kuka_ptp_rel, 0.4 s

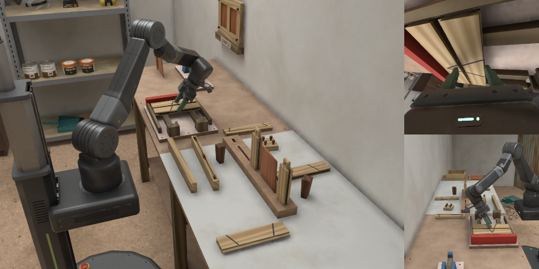R joints -40 55 58 31 80 -144, 470 419 69, -46 28 -84, -16 -96 -23, 62. Torso joints 463. Base. Camera 41 -1206 864, 28 82 -50, 95 -32 -1

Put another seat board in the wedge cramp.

PTP_REL {A1 -1.93, A2 1.91, A3 -4.06, A4 0.30, A5 0.89, A6 2.67}
GRIP(61.8)
